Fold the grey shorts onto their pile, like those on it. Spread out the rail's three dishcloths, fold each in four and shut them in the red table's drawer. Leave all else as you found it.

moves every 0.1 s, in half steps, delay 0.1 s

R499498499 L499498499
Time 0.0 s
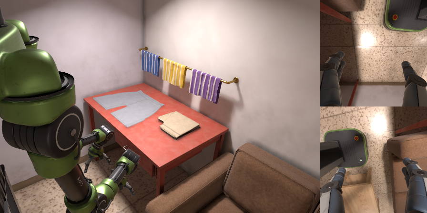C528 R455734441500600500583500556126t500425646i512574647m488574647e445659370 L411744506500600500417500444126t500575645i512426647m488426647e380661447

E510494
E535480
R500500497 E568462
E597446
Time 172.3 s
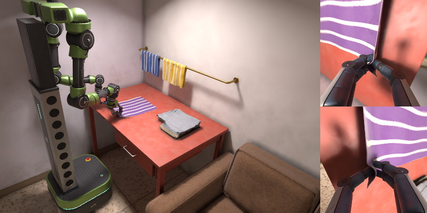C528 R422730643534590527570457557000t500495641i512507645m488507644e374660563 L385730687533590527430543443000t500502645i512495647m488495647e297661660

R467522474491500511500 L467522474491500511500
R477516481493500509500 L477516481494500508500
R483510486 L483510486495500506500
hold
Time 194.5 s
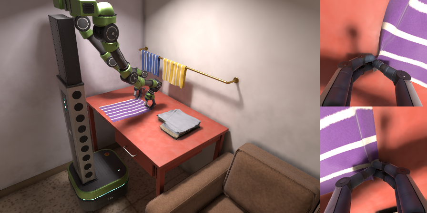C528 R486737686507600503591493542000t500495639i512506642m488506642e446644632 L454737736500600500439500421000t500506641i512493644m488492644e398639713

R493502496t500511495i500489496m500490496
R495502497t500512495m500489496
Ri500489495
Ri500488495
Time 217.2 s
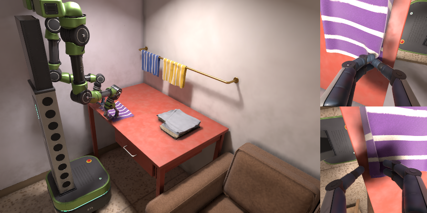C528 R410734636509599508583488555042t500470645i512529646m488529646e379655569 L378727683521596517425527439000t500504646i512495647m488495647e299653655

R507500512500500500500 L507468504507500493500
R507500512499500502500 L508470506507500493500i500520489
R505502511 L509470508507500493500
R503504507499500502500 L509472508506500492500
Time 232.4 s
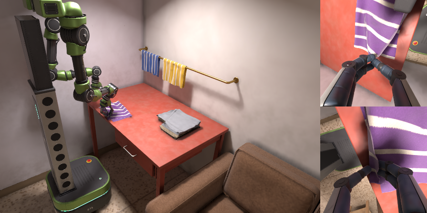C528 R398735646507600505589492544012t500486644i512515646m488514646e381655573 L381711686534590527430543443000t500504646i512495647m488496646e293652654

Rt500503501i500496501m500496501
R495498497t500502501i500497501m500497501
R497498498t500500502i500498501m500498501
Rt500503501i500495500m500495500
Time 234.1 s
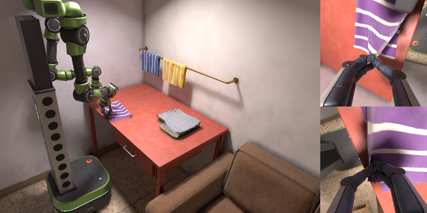C528 R398735646507600505589492544000t500495646i512505647m488504647e381655573 L381711686534590527430543443000t500504646i512495647m488496646e293652654

R501490496502500497500 L500498500503500499500
R504484493504500493500 L501496498
R508478491506498492500 L504494498504502498500
R513470492508496488500 L504494498
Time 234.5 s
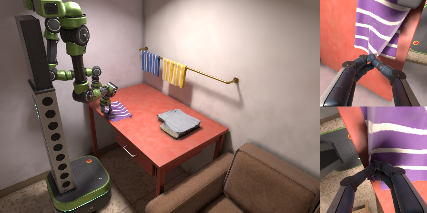C528 R399732646509599507589488544000t500495646i512505647m488504647e380655571 L382710686534590528430544444000t500504646i512495647m488496646e293652654

R517464492512496486500 L506494499505502496500
R522456493514496483500 L508494498505502496500
R528450497515496481500 L510492499506502494500
R534444499514494478500 L512492501505504496500
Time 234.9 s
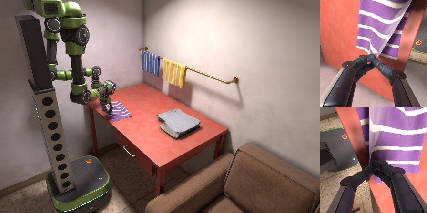C528 R402726645517598514587479545000t500495646i512504647m488504647e378654566 L383709686536588530430547446000t500504646i512495647m488496646e293652654

R539440502515494477500 L512494503505504496500
R543440507517494475500 L514494504505504496500
R546444511517494475500 L516494505506502494500
R548450515514494478500 L519490508506502494500
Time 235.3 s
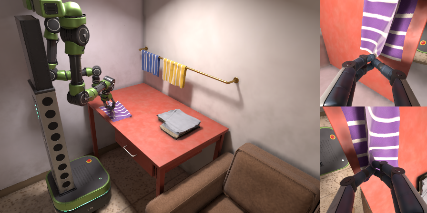C528 R411715646531592526580460545000t500495646i512504647m488504647e376654560 L386708687540586532431551449000t500504646i512495647m488496646e293652655

R548456518510496481500 L522488510506502494500
R548460522508496484500 L531484515506502494500
R550464526509498487500 L539482521506502494500
R552466530508498488500 L549480528506502494500
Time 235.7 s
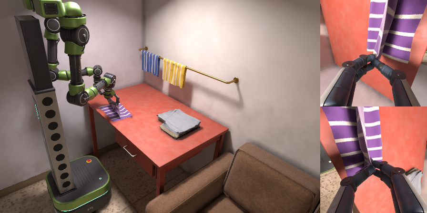C528 R418708649538587531575451545000t500495646i512504647m488504647e376654561 L390706689543584534432555451000t500504646i512495647m488496646e295652656

R556468532508498488500 L553478533506502494500
R554472534506498487500 L556476535506502494500
R554474534506498487500 L556476535508502496500
R553476533507498490500 L553478535508502496500
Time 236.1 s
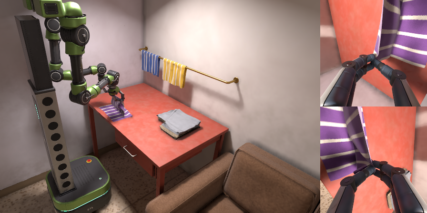C528 R429703655544583536571444543000t500495646i512504647m488504647e377654566 L400702695546581537433558454000t500504646i512495647m488496646e303654657

R553478533506498492500 L553480535506500494500
R552480534504498493500 L552482534503500495500
R552482534502498494500 L552484534503500495500
R552484534502498494500 L550484533
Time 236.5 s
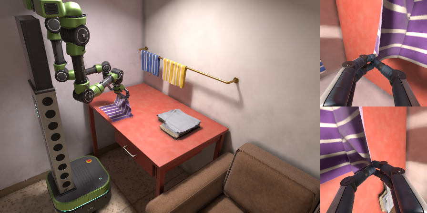C528 R438699662547579539567439542000t500495646i512504647m488504647e381655572 L410699702548579539434562456000t500504646i512495647m488496646e312655660

R550484533 L550486533504500498500
R543488529502500497500 L545486530
R538488525502500497500 L540490526502500497500
R532492521 L533490522
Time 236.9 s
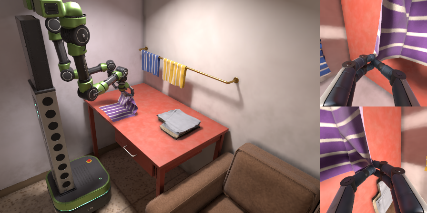C528 R448696668549578540565437542000t500495646i512504647m488504647e386654581 L420697708549577540435563458000t500504646i512495647m488496646e323654664

R527492518502498497500 L526492519
R518496512 L519494515
R513496509 L513496509
L507496504
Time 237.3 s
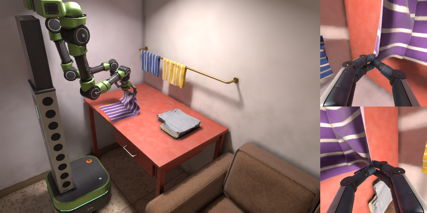C528 R452696671549577541564436542000t500495646i512504647m488504647e388654584 L424696711550577540436564458000t500504646i512495647m488496646e327654666

L502498501
hold
hold
hold
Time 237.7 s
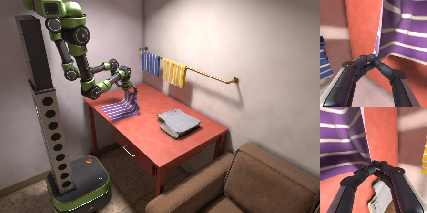C528 R453696672550577541564436542000t500495646i512504647m488504647e389654585 L425696712550577540436564458000t500504646i512495647m488496646e328654666

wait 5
R496502495 L495500497
R493504493 L492504494
R488508490499500502500 L487508491499500502500
R483508489496500502500 L483510486498500503500
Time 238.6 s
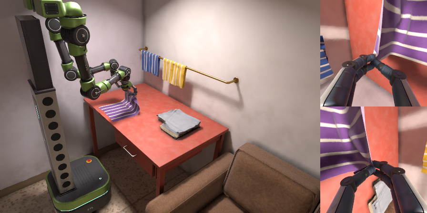C528 R452696671549577541564436542000t500495646i512504647m488504647e389654584 L424696711550577540436564458000t500504646i512495647m488496646e328654666

R478514486495500504500 L478514483497500505500
R475518483495500504500 L473518482497500505500
R469522477496500507500 L468522479496500507500
R466524475496500507500 L463524476494500506500
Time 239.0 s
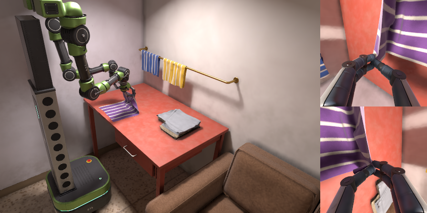C528 R448699669548579539566439544000t500495646i512504647m488504647e387654583 L420699709548579539434561456000t500504646i512495647m488496646e325654665

R461528472494500508500 L461528472493498507500
R461530472493500507500 L459530471493498507500
R459532471493500507500 L458532472494500508500
R461532472493498507500 L458532472494500508500
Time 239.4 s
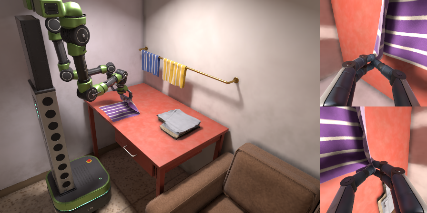C528 R441705663544583535569444546000t500495646i512504647m488504647e384654578 L412705703543583535431556453000t500504646i512495647m488496646e319655663

R461532472493498507500 L458532472493500507500
R461532472492500509500 L458532472493500507500
R461534472493500510500 L458532472492500509500
R461534472493500510500 L459534471492500509500
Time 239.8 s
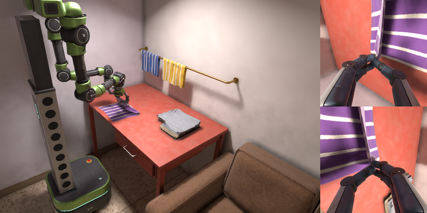C528 R434711658539586532571450549000t500495646i512504647m488504647e382655574 L405711698539586532429550451000t500504646i512495647m488496646e314655661

R461534472493500510500 L461534472492498509500
R463534473492500509500 L460534474492498509500
R461536472492500509500 L460534474492500509500
R462534475493500510500 L460534474492500512500
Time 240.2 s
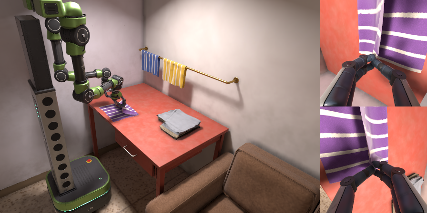C528 R428717654535589528574455551000t500495646i512504647m488504647e381655572 L399717694535589528427545448000t500504646i512495647m488496646e311655660

R463534476493502510500 L462534475493500510500
R466532475493502510500 L463534476493500510500
R469530477493500510500 L467530478493500507500
R473526480494500508500 L470526480493500507500
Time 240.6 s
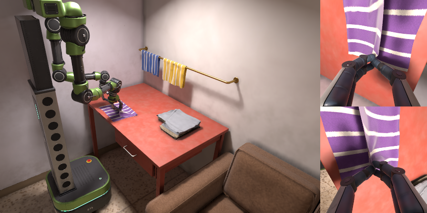C528 R422723650530592524576462552000t500495646i512504647m488504647e379655570 L392723690529592524424538447000t500504646i512495647m488496646e308654659

R477522485496500507500 L475522483494500506500
R480518487495500504500 L480518487497500505500
R485514490498500503500 L485514490498500503500
R490508493498500503500 L490510493498500503500
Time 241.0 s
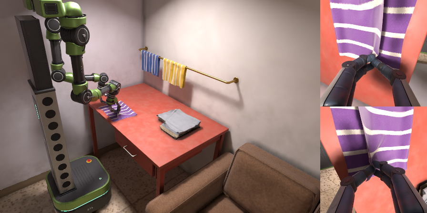C528 R418727647526594521578466553000t500495646i512504647m488504647e379655569 L388727687526594521423534446000t500504646i512495647m488496646e306654658

R494504494t500525485
L497500498
hold
R498500499
hold
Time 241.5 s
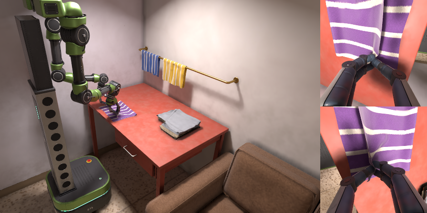C528 R417728647525595520578468554000t500495646i512504647m488504647e379655568 L387728686525595520423532445000t500504646i512495647m488496646e306654658

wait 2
L498500499
R497500498 L497502498
R495502497 L495504497
R490506493499500502500 L492506494499498502500
R489510491 L488508492
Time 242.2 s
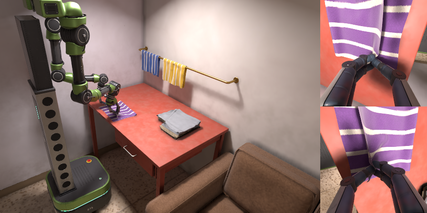C528 R416728646525595520578468554000t500495646i512504647m488504647e379655568 L387729686525595520423532445000t500504646i512495647m488496646e306654658

R486512488496500502500 L485512490496498502500
R483514489495498504500 L483514489495498504500
R482516488 L481516490
R482516488497500505500 L481516490497498505500
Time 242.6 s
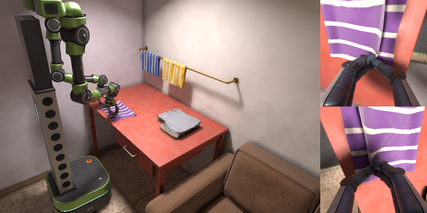C528 R414731645523596518578471555000t500495646i512504647m488504647e379655568 L385731684523596519423529443000t500504646i512495647m488496646e305654658

R483514489497500505500 L482516491
R485512490 L485512490498500503500
R488510492 L488510492498500503500
R492506494499500502500 L492506494
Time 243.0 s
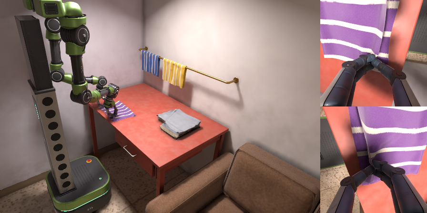C528 R411733643521596517579473555000t500495646i512504647m488504647e378655568 L382733683521596517423527443000t500504646i512495647m488496646e304654658

R495502497
hold
R499500497 L498500499
hold
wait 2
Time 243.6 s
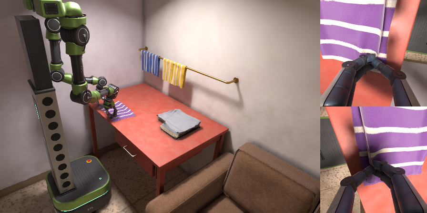C528 R411734643520597516579474555000t500495646i512504647m488504647e378655567 L381734682520597517423526442000t500504646i512495647m488496646e304654658

hold
Rt500524486i500481490m500480490 Lt500476486i500519490m500518491
Rt500512492i500492494m500491494 Lt500488492i500509494m500508495
Rt500492498i500510499m500510499 Lt500509498i500491498m500490499
Rt500483500i500515500m500518500 Lt500516499i500486499m500484499
Rt500481501i500522501m500521500 Lt500524501i500478501m500484501
Rt500483502 Li500483501m500483501
